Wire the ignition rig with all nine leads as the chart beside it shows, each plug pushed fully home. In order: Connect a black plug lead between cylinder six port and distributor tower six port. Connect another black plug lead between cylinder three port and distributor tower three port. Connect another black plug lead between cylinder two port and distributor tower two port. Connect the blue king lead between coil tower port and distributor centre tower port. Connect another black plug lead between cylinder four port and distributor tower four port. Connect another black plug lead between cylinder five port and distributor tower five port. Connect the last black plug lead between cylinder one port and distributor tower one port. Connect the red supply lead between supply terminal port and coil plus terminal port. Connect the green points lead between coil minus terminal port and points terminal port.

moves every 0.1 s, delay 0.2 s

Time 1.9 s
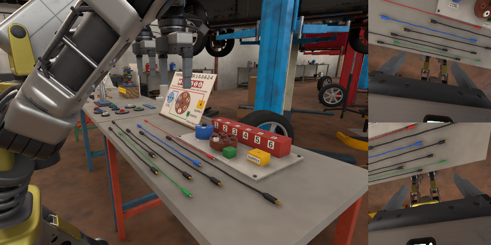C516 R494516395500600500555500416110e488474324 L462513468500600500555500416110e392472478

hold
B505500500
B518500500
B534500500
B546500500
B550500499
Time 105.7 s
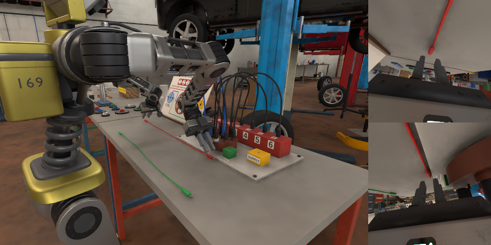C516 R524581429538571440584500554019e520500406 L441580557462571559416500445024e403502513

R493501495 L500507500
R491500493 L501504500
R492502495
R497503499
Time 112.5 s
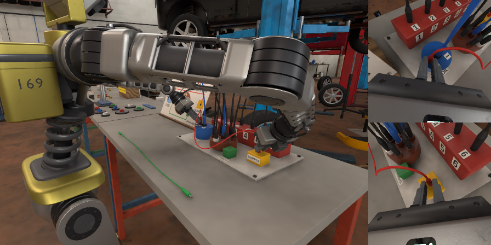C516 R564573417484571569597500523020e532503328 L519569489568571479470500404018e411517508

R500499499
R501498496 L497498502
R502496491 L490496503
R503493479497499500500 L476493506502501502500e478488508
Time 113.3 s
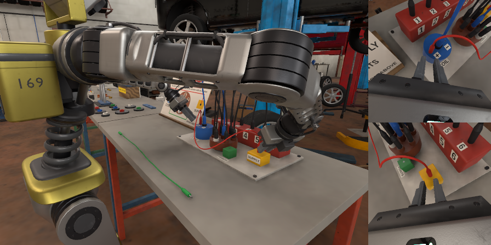C516 R565570409484574565597500524019e530501323 L509567492565574481469502405019e403513511

R465505483473493492503 L446508504516509524500
R462504482474493490500 L445507504517510524500
R460503480475494489500 L444507504517510524503e495482502
R457502479476495489500 L443506504516509524500
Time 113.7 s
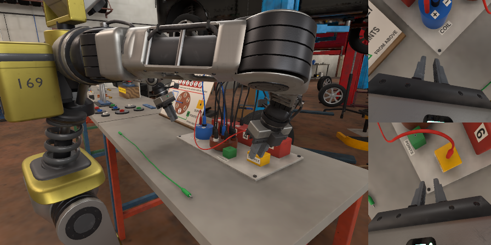C516 R553571399487593534594501533022e529497320 L486568495539592492456511411019e395505514

R456501479476495488500e508493519 L442505504516509524500
R456501479476495488500e512494529 L442506505516510524500
R456501480476495488500e516496540 L443505505516510524500
R456501479475495488500e516500555 L444504505517510524500
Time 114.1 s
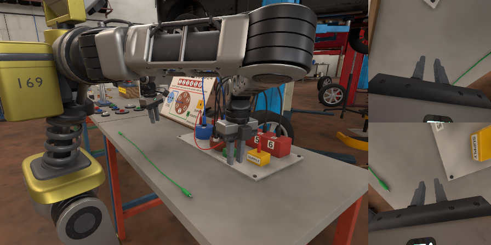C516 R534572390502600497591500541022e531494324 L461571497507599513440515421022e392499514

R456501480476495487500e514503569 L445502505517510523500
R458501480476495487500 L446503505516510523500
R461500482478495488500 L451502506515509522500
R469504486482496490500 L461505504512508518500
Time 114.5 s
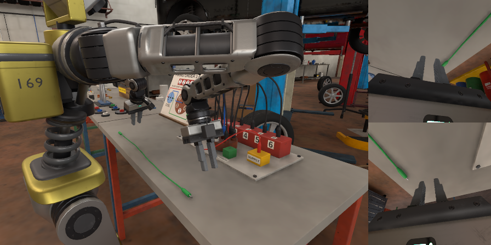C516 R515573382522590463588499548022e538494346 L437572500478590539425510435022e391498514

R478507490487497492500 L472506503509506513500
R487507494492499496500 L485507501506503508500
R495506497497500499500 L494506500
hold
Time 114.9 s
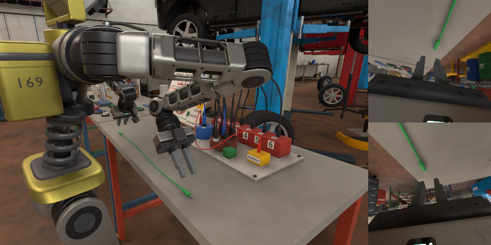C516 R503573376537574444584499554022e536503373 L421574502464575556417502445022e393501514

hold
L500501500
hold
hold
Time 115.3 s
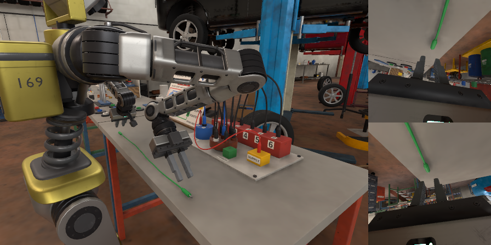C516 R500575375539571441584500554022e536506375 L419576502462571560416500446022e394502514

hold
R501508499 L500507500
R501515497 L499514499
R501518497 L499518499
